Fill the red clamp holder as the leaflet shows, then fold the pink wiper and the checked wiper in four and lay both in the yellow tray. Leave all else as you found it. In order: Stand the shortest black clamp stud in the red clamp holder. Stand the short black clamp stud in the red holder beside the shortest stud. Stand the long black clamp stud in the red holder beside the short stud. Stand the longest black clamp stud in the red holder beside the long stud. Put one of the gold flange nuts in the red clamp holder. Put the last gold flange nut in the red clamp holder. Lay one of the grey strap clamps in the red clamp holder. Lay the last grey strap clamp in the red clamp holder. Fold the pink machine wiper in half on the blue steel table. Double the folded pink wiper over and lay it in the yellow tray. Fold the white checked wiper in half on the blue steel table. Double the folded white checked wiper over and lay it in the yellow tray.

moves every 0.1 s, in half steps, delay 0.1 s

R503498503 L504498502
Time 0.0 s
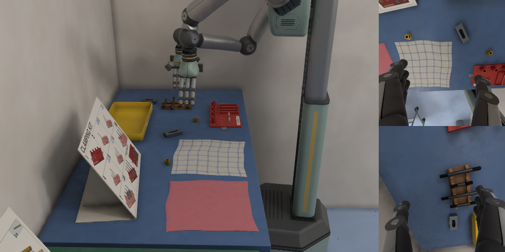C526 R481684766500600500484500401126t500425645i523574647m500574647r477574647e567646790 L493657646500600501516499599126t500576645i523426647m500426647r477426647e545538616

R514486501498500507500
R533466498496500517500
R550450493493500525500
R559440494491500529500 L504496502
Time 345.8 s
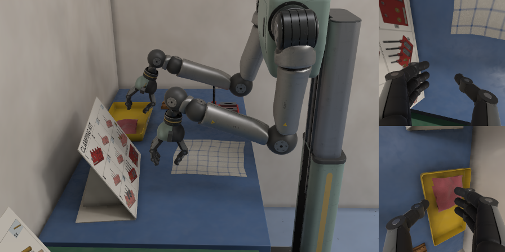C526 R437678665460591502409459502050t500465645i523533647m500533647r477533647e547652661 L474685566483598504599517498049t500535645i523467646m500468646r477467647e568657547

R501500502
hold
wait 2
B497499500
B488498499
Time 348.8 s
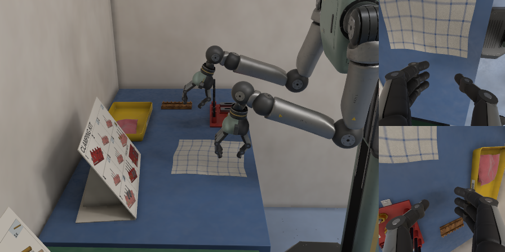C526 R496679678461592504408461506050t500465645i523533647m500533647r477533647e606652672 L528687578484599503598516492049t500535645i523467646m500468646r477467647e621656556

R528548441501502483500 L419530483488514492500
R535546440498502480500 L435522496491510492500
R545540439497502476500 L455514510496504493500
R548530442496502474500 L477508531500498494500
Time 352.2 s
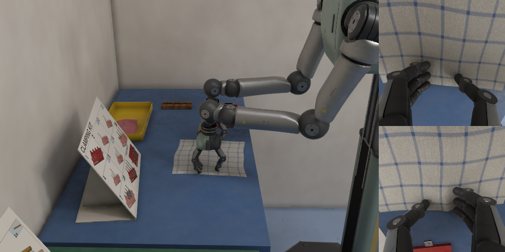C526 R515710650498600500400498509044t500467645i523529647m500529647r477529647e606652665 L510710594498600500600502491043t500533645i523471646m500471647r477471647e596651562

Rt500504500i500495500m500495500r500495500 Lt500496500i500505500m500505500r500505500
Rt500504500 Lt500496500i500503500
R501508502i500498500 Lt500499500i500501500m500501500r500501500
Rt500507499i500496499m500496499r500496499 Lt500494499i500503499m500503499r500503499
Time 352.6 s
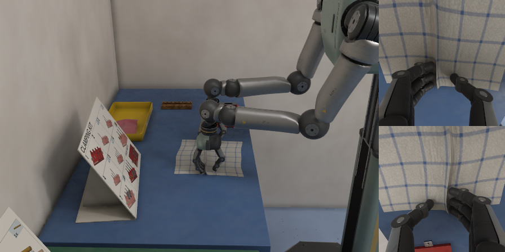C526 R515710650497600500400497509029t500475644i523521647m500522647r477521647e606652665 L510710594498600500600502492029t500525644i523478646m500478646r477478646e596651562

R503510500t500511497i500494498m500494498r500493498 Lt500489497i500505498m500505498r500505498
R503510500t500511497i500494498m500493498r500493498 Lt500488497i500506498m500506498r500506498
Rt500509498i500495499r500494499 L502508499i500505499m500505499r500505499
Rt500506499i500496500m500496500 Lt500494499i500504500m500504500r500504500
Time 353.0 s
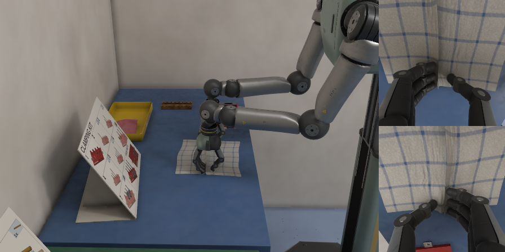C526 R515710650497600500400497508015t500484642i523516645m500516645r477515645e606652665 L510711594497600500600503492016t500517642i523482645m500482645r477482645e596651562

R506508500t500504499i500496500m500497500r500497500 L506508498t500496499i500503500m500503500r500503500
Rt500504499i500496500m500496500r500497500 L506508498t500496499i500503500m500503500r500503500
R506510500r500497500 Li500503500m500503500r500503500
Rt500503499i500498500m500497500 L504510499
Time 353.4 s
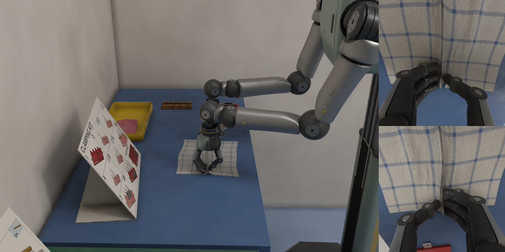C526 R515710650496600500400496508004t500490641i523511644m500512644r477511644e606653665 L510711594496600501600504492006t500511641i523486644m500487644r477487644e597651561

R506510500500500497500t500503500i500498501r500498501 Lt500497500i500502501m500502501r500502501
Lr500502501
R506512500m500498501 Li500501501m500502501
Rt500504499i500499500m500497500r500498500 L506512498t500497499i500502500m500503500r500502500
Ri500499500 Lt500496499i500502500r500502500
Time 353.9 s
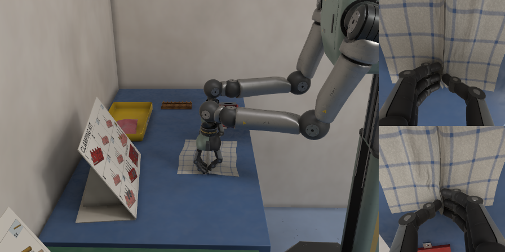C526 R514710650496600500400496508001t500491641i523508644m500510644r477507644e606652665 L510711594496600501600504492002t500509641i523490644m500489644r477490644e596651561

Ri500498500m500496500 Li500502500r500502500
Rt500505499 Lm500503500
Lt500496499r500502500
R506512500r500498500 Li500502500
R507508502 L506506498m500504500
R507502502500500497500t500505498i500498500m500495499 L507502499499500496500t500496499
R507498502r500498500 L507496499t500495498r500501500
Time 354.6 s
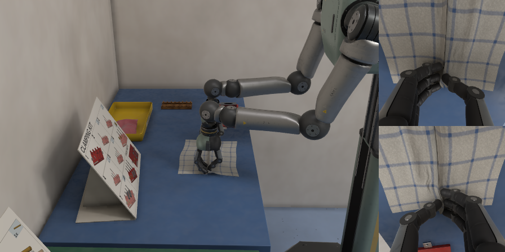C526 R515710650496600500400496508001t500492642i523507645m500510645r477506644e606652665 L510711594496600501600504492001t500509642i523491645m500490645r477493644e597651561

R507494502500500497500t500506498m500494499r500498500 L507490499499500496500t500495498m500505499r500501500
R507488502500500497500i500498499 L504486499t500495498i500502500r500502500
R506484500i500498499 L504482499t500495498
R503478500t500507497i500497499m500493498r500498499 L504478499499500498500i500502499
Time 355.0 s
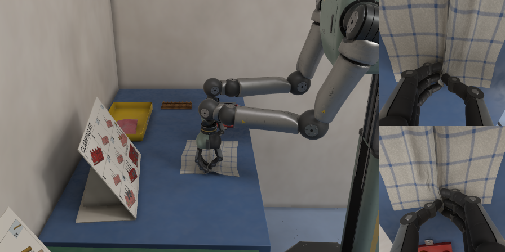C526 R516709650498600500400498508001t500492642i523506645m500510646r477504645e606653665 L511709594499600500600501492001t500508642i523492645m500490646r477494644e596651562

R504472499 L503472497t500494498i500503499m500506498
R509452498500502503500 L503452497501502504500r500501500
R517432495499504511500r500499500 L507430496503506513500
R530412492497508521500 L515414492504510520500m500507498
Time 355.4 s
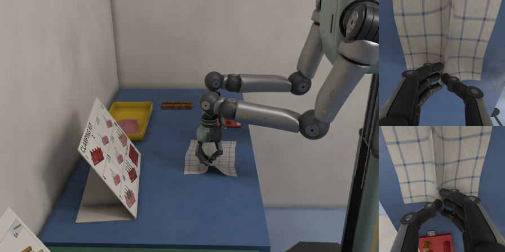C526 R516700650496600500401496509001t500492643i523505645m500510646r477503644e607653665 L511700593496600501599504490000t500507642i523494644m500489646r477495644e597651562

R540404489497512527500 L518406490505512524500r500501500
R539410487495512525500t500507497 L515410490505512527500
R533424489494510524500 L511422491503510524500
R519450491495508518500 L502450496502508517500i500502500r500501500
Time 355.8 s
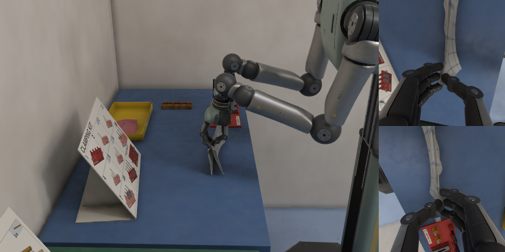C526 R524680648477597498404478518000t500492642i523505645m500510646r477503644e619656668 L514680591477597505596523483000t500508642i523494644m500489646r477496644e605654559

R506480495496506511500m500492497 L493482498502506511500t500494498
R492516499500504503500t500507497r500499500 L484518500501504504500
R480542504500502497500 L477542504499502498500t500493497i500502499m500508498
R464552510501500492500i500498499 L464552508498500494500i500503499r500501500
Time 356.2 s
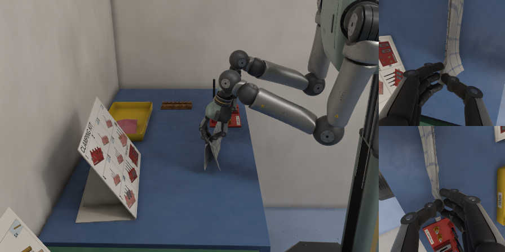C526 R524679647471596497407472522000t500492643i523505645m500510647r477502644e623656671 L511679591472596507593529479000t500507643i523494645m500489646r477496644e607654558

R452554512501500492500 L453554510498500491500
R444550512502500490500 L444550512499500490500
R438550514502500490500 L438548514498500489500t500492497m500509497r500501500
R434548515501500489500 L434548515497500487500
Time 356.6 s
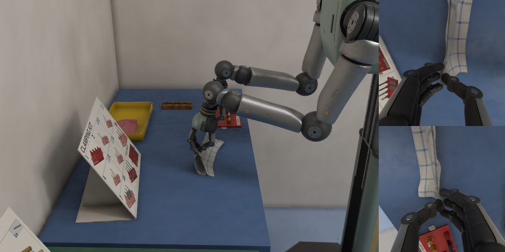C526 R513691649478598498405479522000t500492643i523505645m500510647r477502644e614655667 L500691594479598505595522479000t500507643i523495645m500489647r477497644e598652560

R432548517501500486500 L430546514497500487500i500503499
R434544515501500486500 L431544512498500489500r500501499
R439538516501500489500 L438538511499500490500
R451528514500500494500 L453528510r500501500
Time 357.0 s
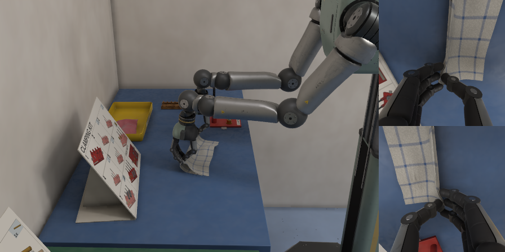C526 R498702653489599499403489522000t500492643i523505645m500510647r477502644e597649665 L485702597489599503597512478000t500507643i523495645m500489647r477498644e579642565

R464520510 L464520508499500498500r500501500
R483510507 L481510503
Li500504499m500510497
hold
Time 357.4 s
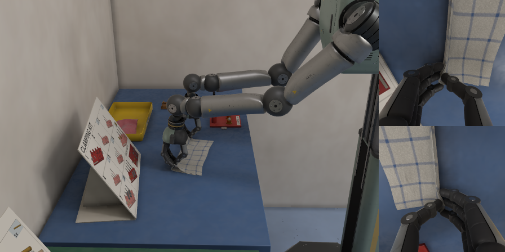C526 R491706654491600499403491522000t500492643i523505645m500510646r477502644e587644664 L478706599491600503597509478000t500507643i523495645m500489647r477498644e568632568

Lt500491496
Lr500501500
Lt500491496
R500498503t500498500i500506501m500500499r500508502 L500496497t500500499i500495500m500501498r500492502
R500496503t500482502i500517502m500515500r500521503 L500494497t500517502i500480502m500486500r500479503
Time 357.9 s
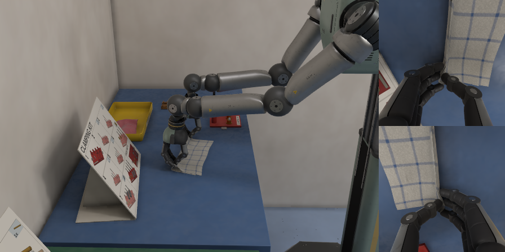C526 R491706654490600499403491522000t500492643i523505645m500510646r477502644e587644664 L478706599491600503597510478000t500507643i523495646m500490648r477499644e568633568

R500494503t500472502i500523502m500520500r500526502 L500494497t500524501i500474501m500479499r500474502
R500492500t500474502i500526501r500527501 L500494500t500525502i500479501r500473501
R499494498t500482500m500516500 L498494501t500520500i500484499m500484499
R497492500 L498492501i500491500r500489500
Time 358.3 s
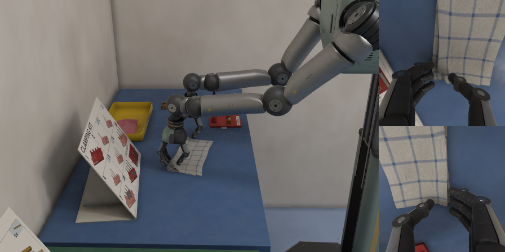C526 R490705655490600499403491522037t500472645i523526647m500526647r477525647e587643665 L477705599491600503597510478034t500526645i523473647m500473647r477475647e568632568

R496484501t500495500m500506500 L496484501
R492476499500498500500t500498500r500502500 L494476500
R493476492500490500500 L501470486501498502500i500499500
R498480486502478499500 L513470470500498503500
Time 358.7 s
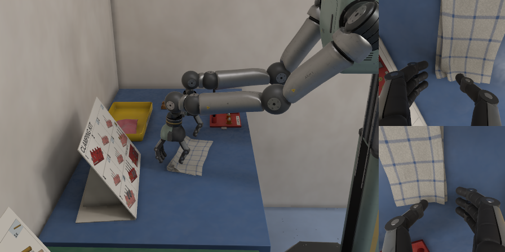C526 R488702655490600499403491521055t500463645i523536647m500535647r477535647e585642664 L476702599491600503597510478055t500537645i523465647m500464646r477465647e566631568

R503482473503464500500 L530470447500496506500
R508484464501454502500 L543468431500496506500
R511484458501446502500 L552466420500496506500
R511484458501444502500 L552466420500496506500
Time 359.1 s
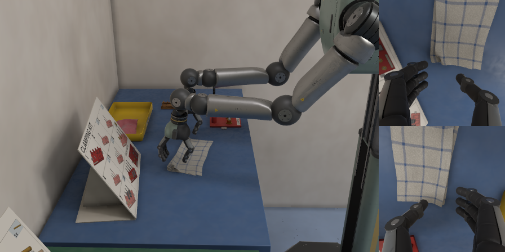C526 R488699650491600498401491496055t500463645i523536647m500536647r477536647e584642663 L481696588487599502597513480055t500538645i523464647m500464646r477464647e576640562

R510488460503444500500 L551470421498494507500
R508490461503446500500 L549472428497494505500
R508494464503446500500 L549474438498494504500
R508502464503446497500 L549478449498494504500
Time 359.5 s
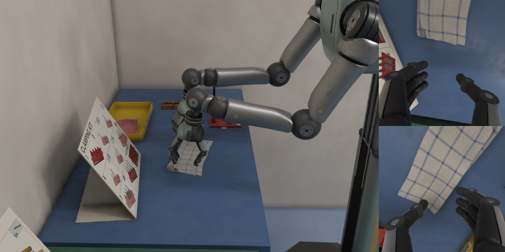C526 R490696640491600496411490455055t500463645i523536647m500536647r477536647e584641660 L492689571482598501597518484056t500538645i523464647m500464646r477464647e590649556

R508506464505444496500 L549482459498494504500
R506506468505444496500 L549486465498494504500
R506508471503446497500 L549488471500494506500
R506512468503446497500 L549488473500494506500
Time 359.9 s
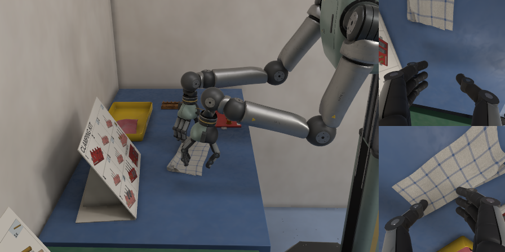C526 R492697632495600497438495422055t500463645i523536647m500536647r477536647e581638658 L502685561478598499597522488056t500538645i523464647m500464646r477464647e602653554

R508516469503448495500 L551488474500494506500
R506520473503454495500 L553490475498494504500
R504530483500470497500 L549496483498496504500
R503538495500488500500 L543502492501496504500
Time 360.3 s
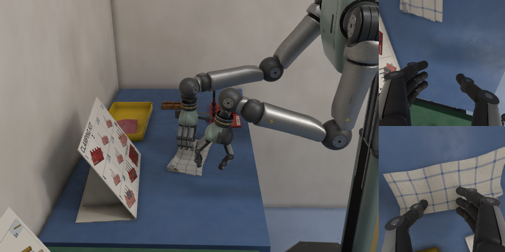C526 R493701626499600499472499404055t500463645i523536647m500536647r477536647e575634656 L513683555474596498596526493056t500538645i523464647m500464646r477464647e614656552

R504524502 L526502499
R503506503
hold
hold
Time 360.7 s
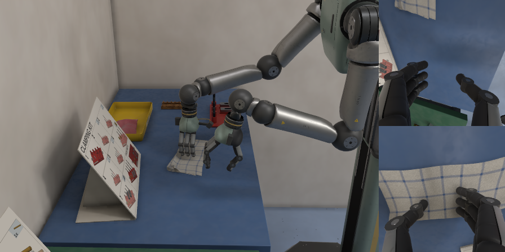C526 R493707625500600499478499403055t500463645i523536647m500536647r477536647e574633657 L519683554472596498596528494056t500538645i523464647m500464646r477464647e620657552

R502498499
R502502496497500500500 L503498500
R501508492
R502512493
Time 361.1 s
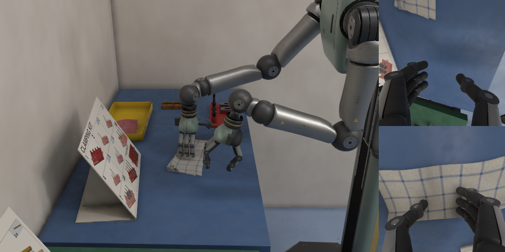C526 R493707624500600498478498403055t500463645i523536647m500536647r477536647e574632657 L519683553472596498596528494056t500538645i523464647m500464646r477464647e620657552

R503512497
R503510500
R501510502
R503512500
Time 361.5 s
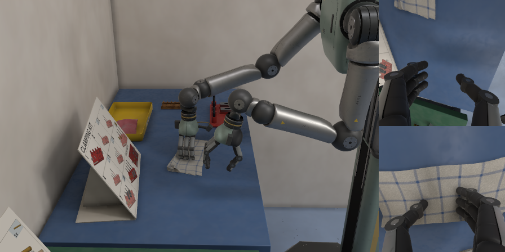C526 R492709623500600498478498403055t500463645i523536647m500536647r477536647e573631657 L519683553472596498596528494056t500538645i523464647m500464646r477464647e620656552

R504512502
hold
Rt500500501m500501500
Rr500501500
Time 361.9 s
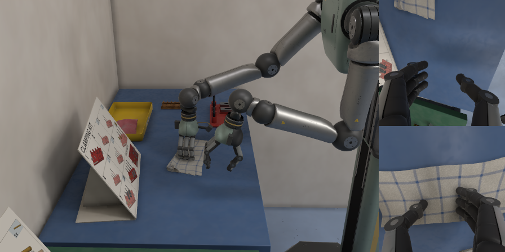C526 R492710623499600498478498403055t500462644i523536646m500535646r477535646e572630657 L519683553472596498596528494056t500538645i523464647m500464646r477464647e620656552

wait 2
Rt500502500i500499500m500499500r500499500
Rt500505500i500495500m500495500r500495500
Rt500509500i500491500m500492500r500492500
Rt500512500i500489500m500489500r500489500
Rt500512500i500489500m500490500r500490500
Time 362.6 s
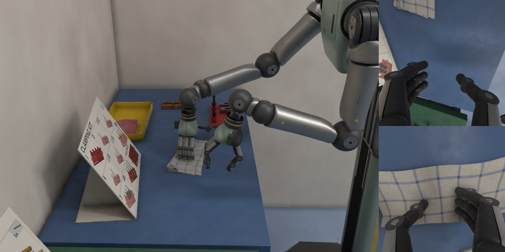C526 R492710623499600498478498403050t500464645i523533646m500532646r477532646e572630656 L519683553472596498596528494056t500538645i523464647m500464646r477464647e620656552

R507510502t500503500i500499500m500499500r500499500
Rt500508498i500497499m500497499r500496499
R507512502t500512497i500494499m500494499r500494499
Rt500512497r500493499
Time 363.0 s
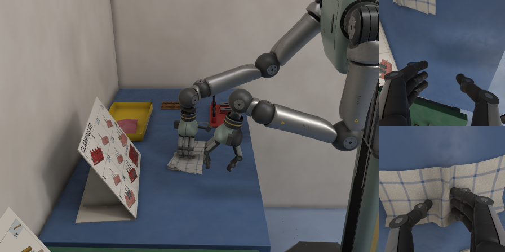C526 R492710623499600498478498403035t500472644i523525646m500525646r477525646e572631657 L519683553472596498596528494056t500538645i523464647m500464646r477464647e620657552

Rt500509498m500495499
R507510502t500507499i500495500m500495500r500495500
R507510505i500495500m500495500r500496500
Rt500505500r500496500
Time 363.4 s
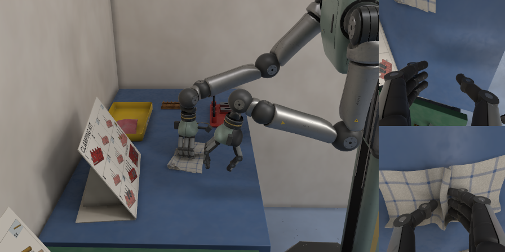C526 R492710623499600497478497403017t500484641i523519645m500519645r477519645e572631657 L519683553472596498596528494056t500538645i523464647m500464646r477464647e620656552

Rt500504499i500496500m500496500r500496500
Rt500504499i500497500m500496500r500496500
Rt500504499i500497500m500496500
Ri500497500m500497500r500497500
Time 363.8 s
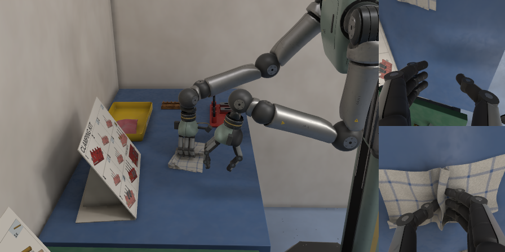C526 R492710623499600497478497403008t500488641i523514644m500514644r477513644e572631657 L519683553472596498596528494056t500538645i523464647m500464646r477464647e620656552

Rt500503499m500498500
Ri500498500m500498500r500498500
Rt500503499m500497500
Ri500498500
hold
R503498503500500500500t500504499
R505500503
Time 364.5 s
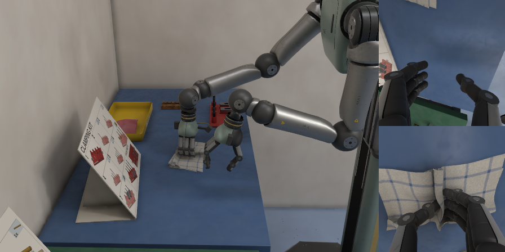C526 R492710623499600497478497403003t500490641i523510644m500511644r477510644e572631657 L519683553472596498596528494056t500538645i523464647m500464646r477464647e620656552

R507500502r500499500
R508496503i500498500m500497500r500498500
R505492503t500504499
R504484502
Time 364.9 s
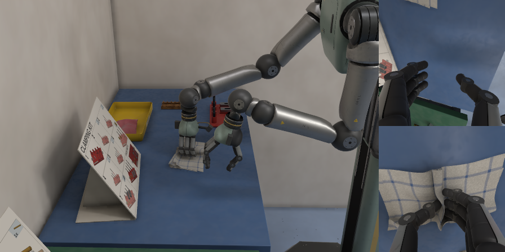C526 R492710623499600497478497403002t500491641i523509644m500511645r477509644e573632657 L519683554472596498596528494056t500538645i523464647m500464646r477464647e620657552

R503480500i500498500m500496499r500498500
R503474500t500504499i500498500
R503470500
R503472500i500498500m500495499r500499500
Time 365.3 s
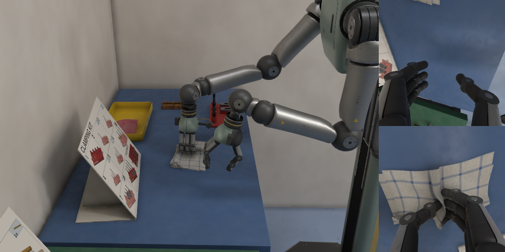C526 R492705623499600497478497403000t500492641i523508644m500510645r477507644e574633657 L519683553472596498596528494056t500538645i523464647m500464646r477464647e620657552

R501478502t500504499r500498500
R501486502t500505499
Ri500498499m500494498
Rt500506498r500498500
